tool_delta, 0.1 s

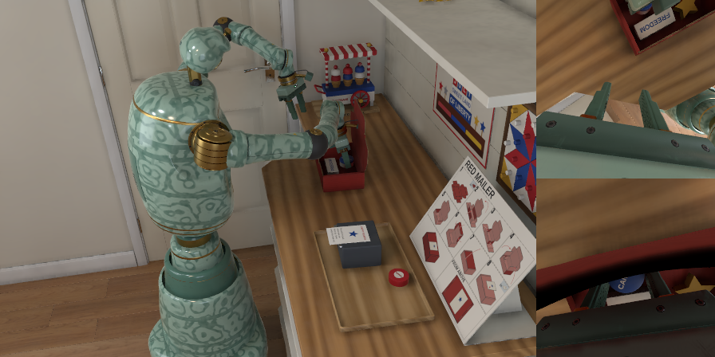R 204 1040 1752, 24 97 3, 5 2 -100, 50. L 44 890 1867, 24 97 -7, -61 9 -79, 45. Base. Camera 1072, -4 53 85, 100 8 0

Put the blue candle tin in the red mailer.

R498502511500500500515 L500500500 B500500500
